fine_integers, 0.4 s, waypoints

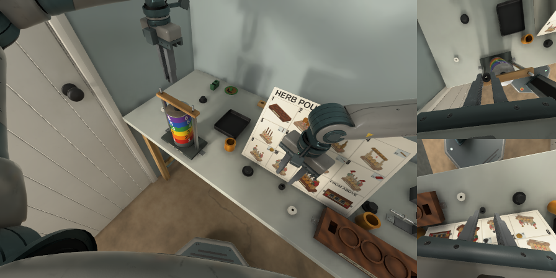R 417 -215 96, 0 0 -100, 75 67 0, 39. L 639 217 293, 1 0 -100, -58 -81 0, 21. Base. Head 8 52. Camera 130 9 625, 61 9 -79, 14 -99 0
41709,-21524,9636,-12827,-28676,-76,3925,63909,21668,29346,29912,-9592,128,2117,0,0,0,1413,9078

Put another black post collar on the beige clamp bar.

41498,-23081,9070,-10290,-29717,38,3925,60803,26132,29711,29692,-10146,9,1530,-17,-2,-2,1411,9074
